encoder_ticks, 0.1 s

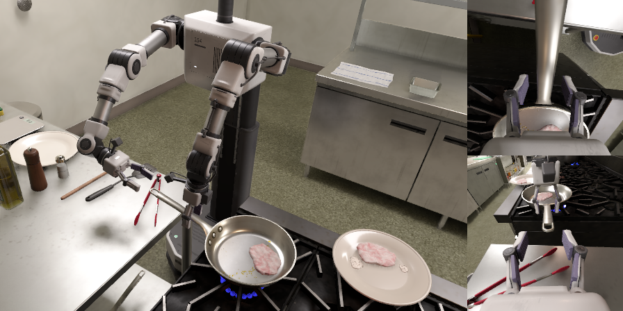R joints 90 -15 47 84 -73 45, 640 113 151, -13 95 -28, 99 13 -1, 59. L joints 112 9 81 5 -30 85, 622 302 90, 2 -10 -99, -99 -14 -1, 58. Torso joints 840. Camera 1325 843 917, -72 -42 -55, -55 83 8
3076,1883,2587,3002,1213,2559,59,3322,2156,2968,2102,1702,3015,58,840

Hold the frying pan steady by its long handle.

3067,1874,2572,3004,1220,2566,60,3337,2158,2978,2096,1698,3020,58,840
